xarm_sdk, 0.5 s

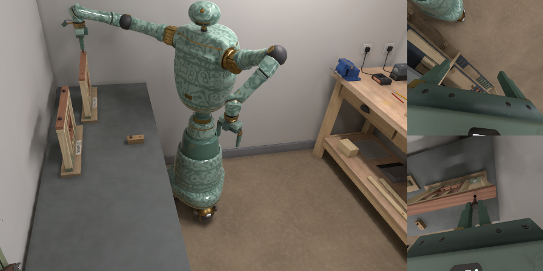R 410 -646 1180, 0 0 -100, -58 -82 0, 15. L 310 422 1007, 0 0 -100, 1 100 0, 110. Base. Camera 1450 1154 2021, -63 -49 -60, -65 75 7
right.set_servo_cartesian([409.6, -646.3, 1180.2, 179.8, 0.2, -35.3])
right.set_gripper_position(113)
left.set_servo_cartesian([309.9, 422.3, 1007.4, 179.9, 0.0, 179.7])
left.set_gripper_position(850)
base.move(0.0, 0.0, 0.0)

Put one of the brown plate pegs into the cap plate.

right.set_servo_cartesian([411.2, -648.1, 1167.6, 180.2, 0.2, -35.2])
right.set_gripper_position(2)
left.set_servo_cartesian([310.2, 422.3, 1007.3, 179.9, 0.0, 179.7])
base.move(0.1, 0.1, 0.0)
